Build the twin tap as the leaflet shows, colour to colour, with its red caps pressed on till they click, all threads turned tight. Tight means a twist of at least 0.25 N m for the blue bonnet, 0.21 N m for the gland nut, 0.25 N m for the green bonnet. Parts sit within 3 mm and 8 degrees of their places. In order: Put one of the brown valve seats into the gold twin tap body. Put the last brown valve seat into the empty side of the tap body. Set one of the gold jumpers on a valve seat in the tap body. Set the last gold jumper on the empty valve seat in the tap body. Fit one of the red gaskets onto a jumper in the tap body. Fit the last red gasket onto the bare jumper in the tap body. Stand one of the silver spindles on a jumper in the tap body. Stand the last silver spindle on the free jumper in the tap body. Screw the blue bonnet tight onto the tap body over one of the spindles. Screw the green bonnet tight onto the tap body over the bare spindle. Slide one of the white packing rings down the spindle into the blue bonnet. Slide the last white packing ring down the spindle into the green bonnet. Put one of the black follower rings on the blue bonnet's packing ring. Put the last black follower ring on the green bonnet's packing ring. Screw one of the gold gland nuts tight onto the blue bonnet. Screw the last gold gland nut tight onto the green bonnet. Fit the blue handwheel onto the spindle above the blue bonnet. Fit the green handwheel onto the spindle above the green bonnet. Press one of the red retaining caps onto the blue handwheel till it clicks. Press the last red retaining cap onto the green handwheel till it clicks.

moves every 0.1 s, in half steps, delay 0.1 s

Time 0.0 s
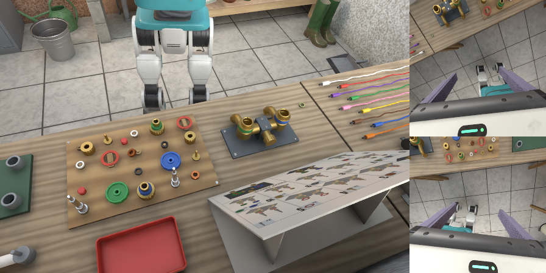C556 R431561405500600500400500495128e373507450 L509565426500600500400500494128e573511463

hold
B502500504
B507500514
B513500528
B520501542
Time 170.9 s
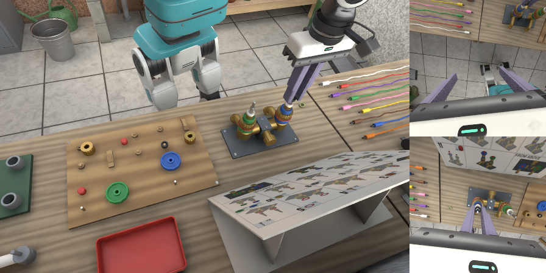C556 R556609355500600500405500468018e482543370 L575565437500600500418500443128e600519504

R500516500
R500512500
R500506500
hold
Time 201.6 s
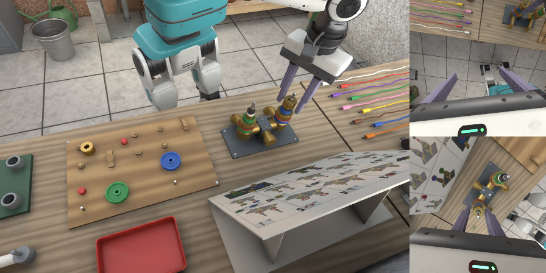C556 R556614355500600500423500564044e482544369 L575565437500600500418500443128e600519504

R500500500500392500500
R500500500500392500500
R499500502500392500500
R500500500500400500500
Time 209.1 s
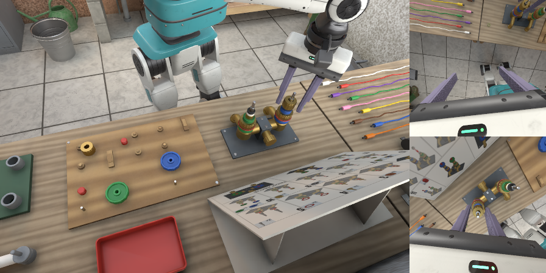C556 R556615355500600500407500538044e482546369 L574565437500600500418500443128e600519504

R500500500500392500500
R500498500500392500500
R500500500500400500500
R500500500500438500500
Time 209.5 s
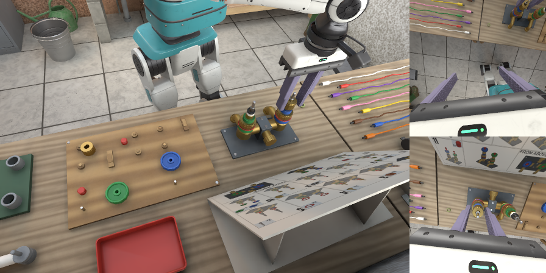C556 R556615355500600500408500460044e482547368 L575565437500600500418500443128e600519504

R500500500500478500500
R500500500
hold
R500500500500500500460
R500500500500500500460
R500500500500500500460
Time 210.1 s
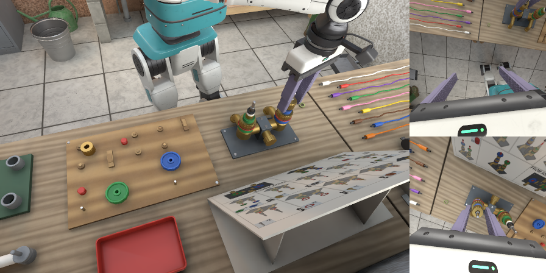C556 R556615355500600500418500443044e482547368 L575565437500600500418500443128e600519504

hold
R500500500500500500469
hold
R500500500500508500500
R500500500500546500500
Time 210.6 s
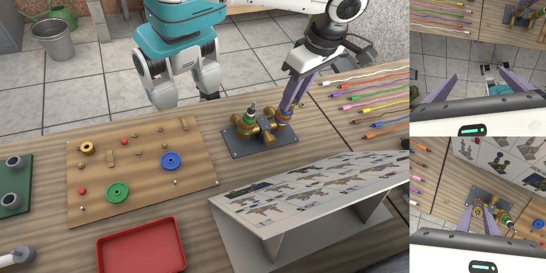C556 R556615355500600500417500444031e482547368 L575565437500600500418500443128e600519504

R500500500500584500500
R500500500500602500500
R500500500500606500500
R502500501500608500500
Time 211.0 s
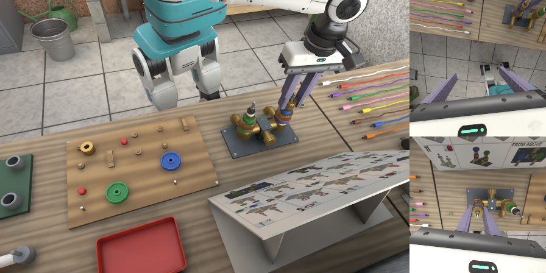C556 R556615355500600500400500492031e482547368 L574565437500600500418500443128e600519504

R502500501500608500500
R502500501500608500500e504488506
R502500501500608500500
R502500501500608500500
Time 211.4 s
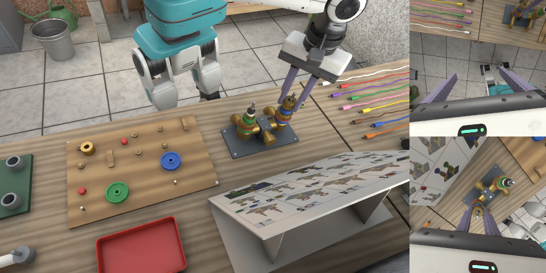C556 R556615355500600500425500567031e482545369 L574565437500600500418500443128e600519504

R503500499500606500500
R503500499500606500500
R503500499500600500500
R503500499500564500500
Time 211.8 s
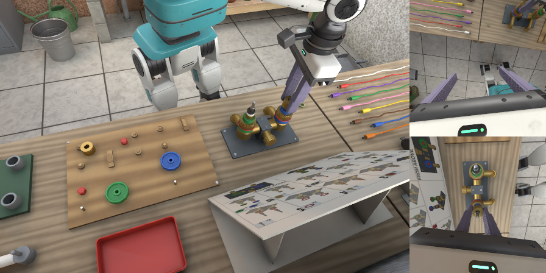C556 R555615355500600500496500600031e482543369 L574565437500600500418500443128e600519504

R503500497500526500500
hold
hold
R503500499500502500513
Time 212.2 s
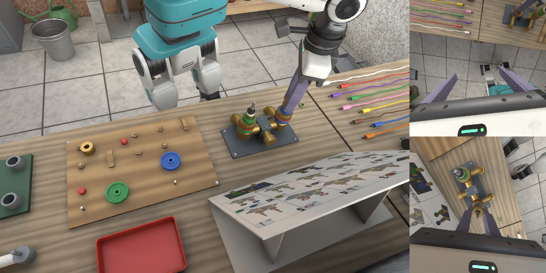C556 R556615355500600500523500597031e482543370 L574565437500600500418500443128e600519504

hold
hold
hold
hold
hold
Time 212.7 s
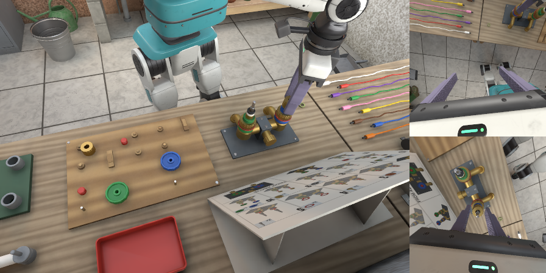C556 R556615355500600500524500597044e482543370 L575565437500600500418500443128e600519504

R498498499
R498480499
R494460498
R484442496500498500500
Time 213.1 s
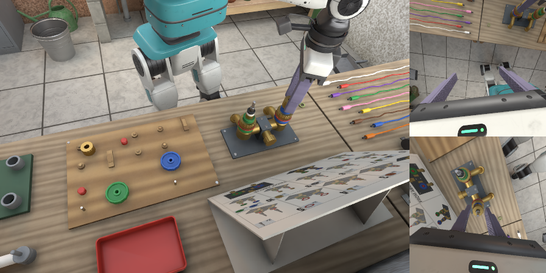C556 R556612355500600500524500597044e482542370 L575565437500600500418500443128e600519504

R470434494500496500500
R455440493500496500500e454458486
R444454490e443460481
R430468487500496500500
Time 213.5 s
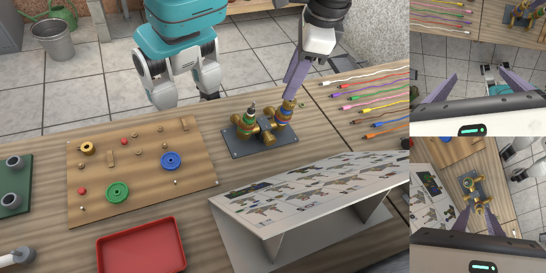C556 R548599354500600500522500598044e476535368 L575565437500600500418500443128e600519504

R419478486
R407486484502496501500
R398494480501496503500
R392504480501496503500
